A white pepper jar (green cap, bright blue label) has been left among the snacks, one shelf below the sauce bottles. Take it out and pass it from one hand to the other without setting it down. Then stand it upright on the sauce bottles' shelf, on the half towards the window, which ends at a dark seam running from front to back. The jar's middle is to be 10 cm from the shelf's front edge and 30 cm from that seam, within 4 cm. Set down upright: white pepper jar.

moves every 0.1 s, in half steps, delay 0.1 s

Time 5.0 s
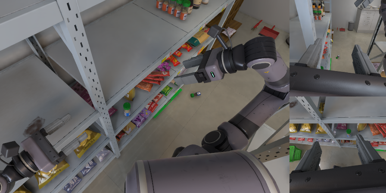C557 R535602343433569528544507590075e627611333 L458618303568507573572514432066e413629192

R467524516502462508500 L545548547497478497500
R469524515500462508500 L543548548495478497500
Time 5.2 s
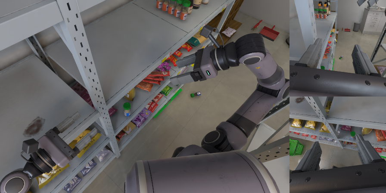C557 R531605345428567519531507595075e625615337 L463623308562507578577512438066e413629194

R470524513500462506500 L543550548495478497500
R474524510502462506500 L542550550497478497500
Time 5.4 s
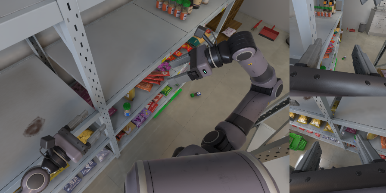C557 R528608346425565509518507598075e623620341 L468628313556508583582511444066e413627198

R477524507502462506500 L542550550496478495500
R481524506500462506500 L540550551497478497500
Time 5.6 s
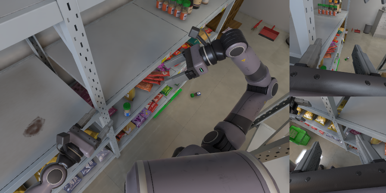C557 R525610347423564499504507600075e622623343 L472633318549508587586509450066e414624204

R483524505500462506500 L538550551495478497500e521476577
R485524505500462506500 L538550551495478497500e527486584
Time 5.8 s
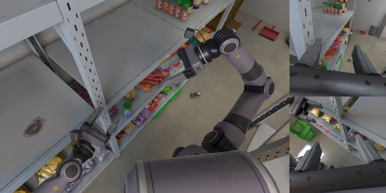C557 R523613348422562488490507599075e621625344 L477639323543509590590507457066e415620211

R486524502502460506500 L538552551495478497500
R489524499502462508500 L538550551497478497500
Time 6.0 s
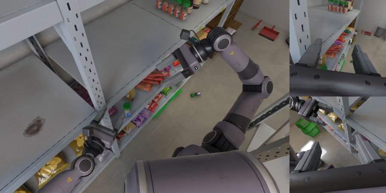C557 R522615349423560477477507597075e620626345 L481644329536510593593506464066e418619220

R491524498502462508500 L536550552497478497500
R495524497500462506500 L536552552495476497500
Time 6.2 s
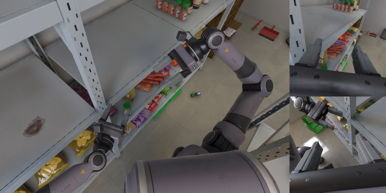C557 R520618348426559468463505593075e619624345 L485649334528510595596504471066e422619229

R497524497500462506500 L536550552495478497500
R498522494500462508500 L535548548497480497500
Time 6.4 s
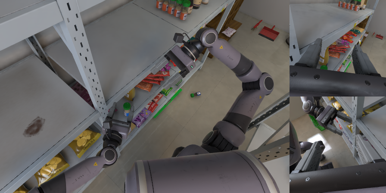C557 R520621348430557458451504587075e619622346 L489654340521512597598503479066e427621238

R499522496502464508500 L532546545497480497500
R499520496502468506500 L528540540497482497500
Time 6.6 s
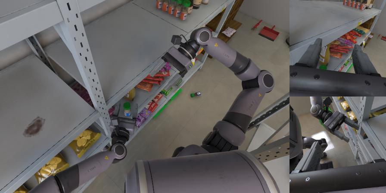C557 R520623348434555449440502580075e617620346 L492659345514512598599502486066e432624246

R501516496501474504500 L524530533497486497500
R501508498501486502500 L514518519
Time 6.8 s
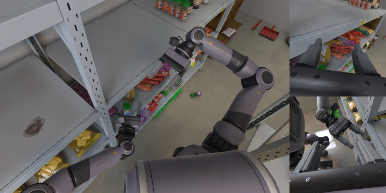C557 R520625348439555442431500573075e615617347 L495663349508513599600500492066e437627252

hold
hold
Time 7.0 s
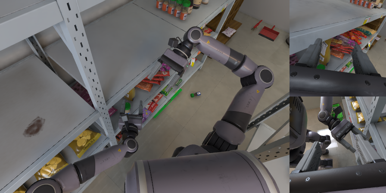C557 R520626347441554440428500570075e614616347 L496665350506514599600500494066e440629255

hold
R500502500
R500506500 L500504500
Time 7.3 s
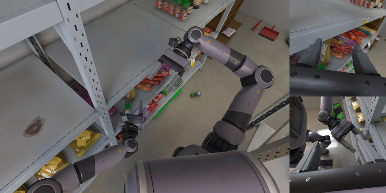C557 R520626347441554440429500570075e614616347 L497665350506514599600500494066e440629255

R500514500e499518502 L500514500e502508501
R500524500e498528501 L500526500e502520501
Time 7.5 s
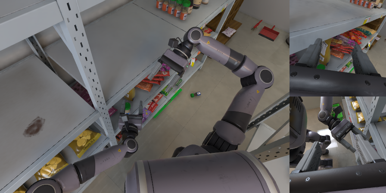C557 R520627347441554440429500570075e614616347 L496665350506514599600500494066e440629255

R500534500e498536501 L500534500e502532499
R500540500e500542500 L500542500e500542500
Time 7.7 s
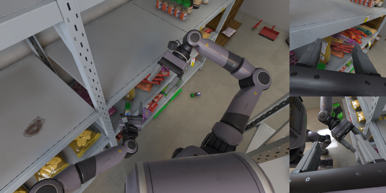C557 R520630347441554440429500570075e614619348 L497669350506514599600500494066e441631255

R500550500e501548502 L500550500e501548502
R500554500e501548502 L500554500e501552502
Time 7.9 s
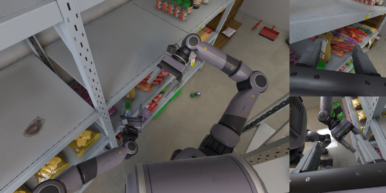C557 R520634347441554440429500570075e614623347 L496673350506514599600500494066e441635255

R500546500e500542500 L500546500e500546500
R500544500e500544500 L498544501e500544500
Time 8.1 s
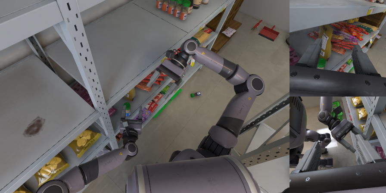C557 R520640347441554440429500570075e614628348 L497679350506514599600500494066e441641255

R500544500e500544500 L498544501e500544500
R500542500e498542501 L500542500e500542500
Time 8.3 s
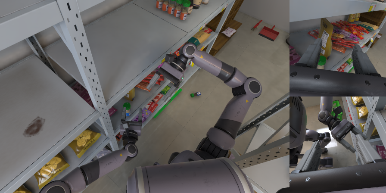C557 R520645347441554440429500570075e614633348 L496683350506514599600500494066e441646255

R500540500e498542501 L500540500e500542500
R500544500e498544501 L500544500e500544500
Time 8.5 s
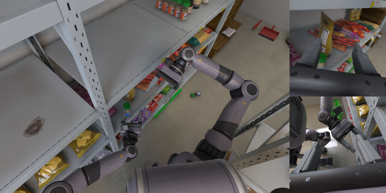C557 R520649347441554440429500570075e614637348 L497688350506514599600500494066e441650255

R500546500e500546500 L500546500e500546500
R500546500e500546500 L500546500e500546500
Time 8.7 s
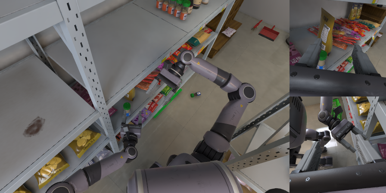C557 R520654347441554440429500570075e614642348 L496693350506514599600500494066e441655255

R500548500e500546500 L500546500e500546500
R500544500e500544500 L500544500e500544500
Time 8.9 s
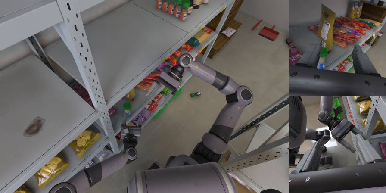C557 R520659347441554440429500570075e614647348 L496697350506514599600500494066e441660255

R500542500e500542500 L500544500e500544500
R500544500e498544501 L500544500e500544500
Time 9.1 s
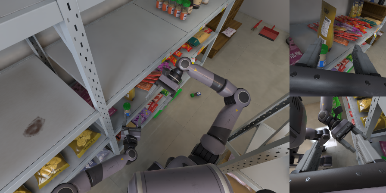C557 R520663347441554440429500570075e614652348 L497702350506514599600500494066e441664255

R500544500e498544501 L500544500e500544500
R500546500e500546500 L500544500e500544500
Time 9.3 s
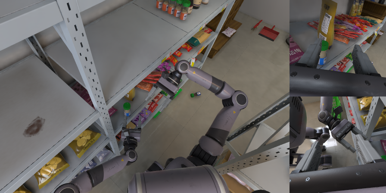C557 R520667347441554440429500570075e614656348 L496706350506514599600500494066e441669255

R500544500e500544500 L500544500e500544500
R500542500e500542500 L500544500e500542500
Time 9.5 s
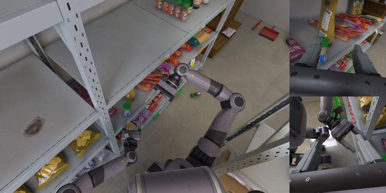C557 R520673347441554440429500570075e614661348 L497711350506514599600500494066e441674255

R500540500e498540501 L500542500e500542500
R500542500e498542501 L500540500e500542500
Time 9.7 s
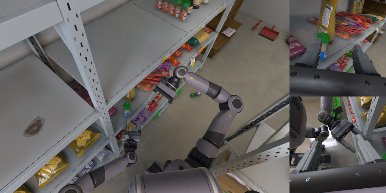C557 R520677347441554440429500570075e614665348 L496716350506514599600500494066e441678255

R500544500e500544500 L500542500e500544500
R500540500e500542500 L500540500e500540500
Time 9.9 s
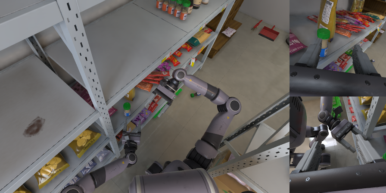C557 R520682347441554440429500570075e614670348 L497720350506514599600500494066e441683255

R500534500e498536501 L500534500e500536500
R500524500e498528499 L500524500e500526500
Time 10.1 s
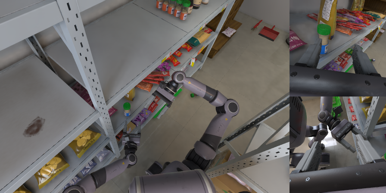C557 R520686347441554440429500570075e614674348 L496724350506514599600500494066e441687255

R500512500e498516499 L499512498e500514500
Le500508500
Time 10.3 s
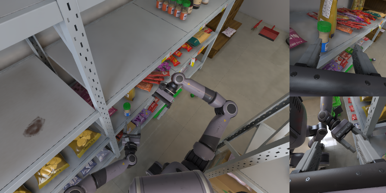C557 R520688347441554440429500570075e614677348 L496726350506514599600500494066e441690255

hold
hold
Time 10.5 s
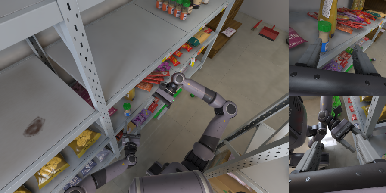C557 R520688347441554440429500570075e614678347 L496726350506514599600500494066e441690255

hold
R500502500
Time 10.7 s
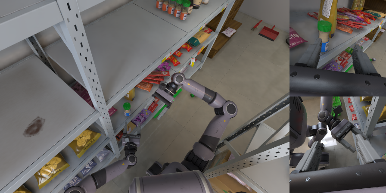C557 R520688347441554440429500570075e614678348 L496726350506514599600500494066e440690255

Le495512497
Le488538493
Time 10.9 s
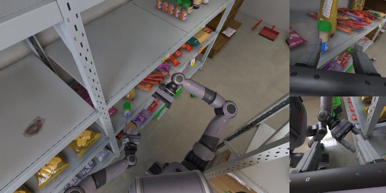C557 R520688347441554440429500570075e614678348 L496726350506514599600500494066e440691255

Le485562492
Le483572486
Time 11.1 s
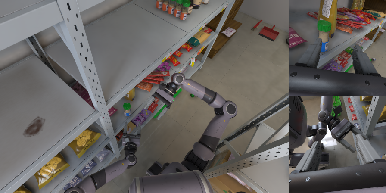C557 R520688347441554440429500570075e614678348 L497727350506514599600500494066e439694254

Le487584485
L498502501e493588483
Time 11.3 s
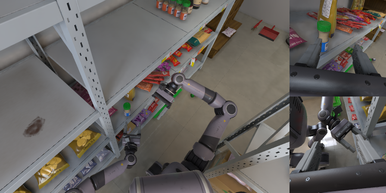C557 R520688347441554440429500570075e614678347 L497727350506514599600500494066e438699253

Le502576487
L496500507e505564488
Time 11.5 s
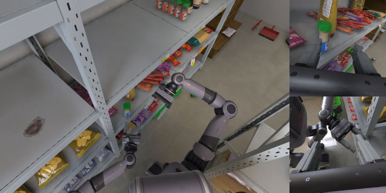C557 R520688347441554440429500570075e614678348 L497727350506514599600500494066e437708252

L486500525e508532498
L476502545
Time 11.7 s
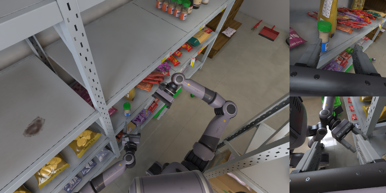C557 R520688347441554440429500570075e614678348 L496727351506514599600500494066e437715250

L468502560
L465502566500498500500
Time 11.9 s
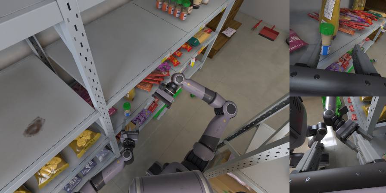C557 R520688347441554440429500570075e614678348 L493727357506514599600500494066e438716251

L465502566
L475502564
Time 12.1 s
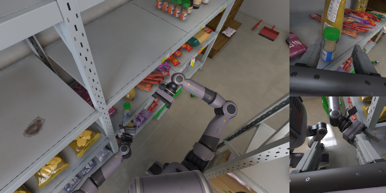C557 R520688347441554440429500570075e614678348 L490727364505514599600500495066e440715253

L484504559
L493506554
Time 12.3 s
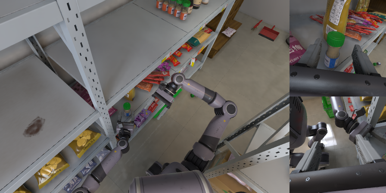C557 R520688347441554440429500570075e614678347 L487727370505514599600500495066e443714255

L497506547
L502506541
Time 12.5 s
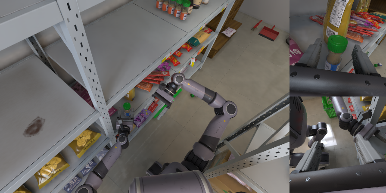C557 R520688347441554440429500570075e614678347 L486728376505514599600500495066e447714258

L504504534
L503504524
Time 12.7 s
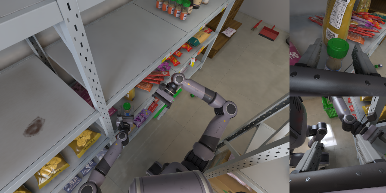C557 R520688347441554440429500570075e614678347 L487729380505514599600500495066e451714260

L501502512
hold
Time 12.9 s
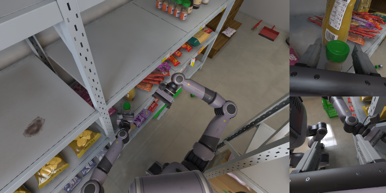C557 R520688347441554440429500570075e614678348 L487729382505514599600500495066e454714262

hold
L500500500500500500460
L498500501500500500460
L498500501500500500460
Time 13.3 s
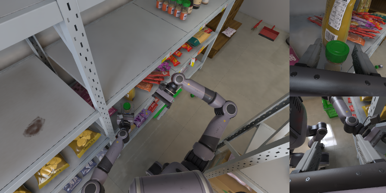C557 R520688347441554440429500570075e614678348 L487729382505514599600500495066e454714262

hold
L500500500500500500460
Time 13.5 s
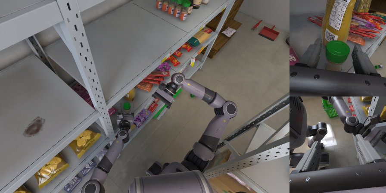C557 R520688347441554440429500570075e614678348 L487729382505514599600500495061e454714262

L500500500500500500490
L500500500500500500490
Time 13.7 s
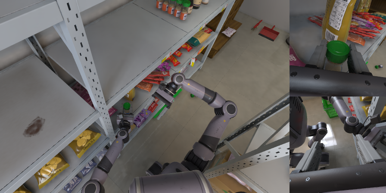C557 R520688347441554440429500570075e614678348 L487729382505514599600500495045e454714262

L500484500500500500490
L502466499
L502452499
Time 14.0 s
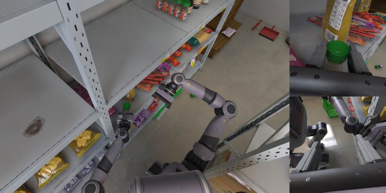C557 R520688347441554440429500570075e614678348 L487728382505514599600500495045e454713262

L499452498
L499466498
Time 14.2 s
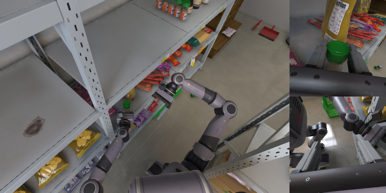C557 R520688347441554440429500570075e614678348 L487723382505514599600500495046e453709263

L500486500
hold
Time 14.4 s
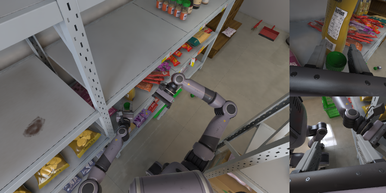C557 R520688347441554440429500570075e614678348 L487719382505514599600500495046e452706263

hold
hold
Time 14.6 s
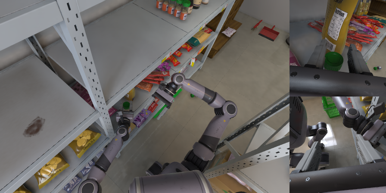C557 R520688347441554440429500570075e614678348 L487719382505514599600500495046e453706263

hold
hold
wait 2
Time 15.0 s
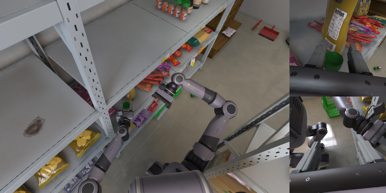C557 R520688347441554440429500570075e614678348 L487719382505514599600500495046e453706263

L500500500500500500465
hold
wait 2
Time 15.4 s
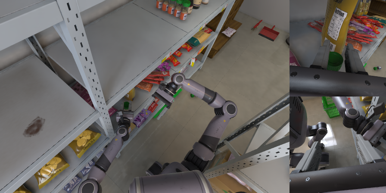C557 R520688347441554440429500570075e614678348 L487719382505514599600500495035e453706263

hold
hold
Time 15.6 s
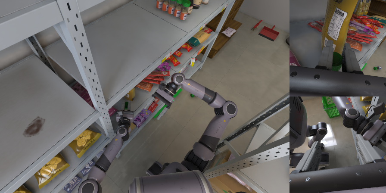C557 R520688347441554440429500570075e614678348 L487719382505514599600500495008e453706263

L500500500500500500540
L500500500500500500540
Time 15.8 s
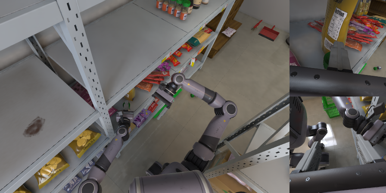C557 R520688347441554440429500570075e614678348 L487719382505514599600500495000e453706263

L500500500500500500540
L500500500500500500540
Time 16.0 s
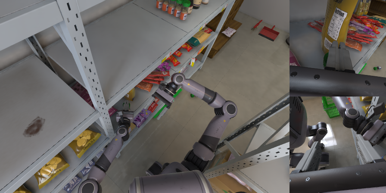C557 R520688347441554440429500570075e614678348 L487719382505514599600500495003e453706263

L500500500500500500532
hold
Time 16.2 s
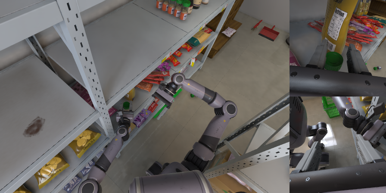C557 R520688347441554440429500570075e614678348 L487719382505514599600500495058e453706263

hold
hold
L499516502500502500500
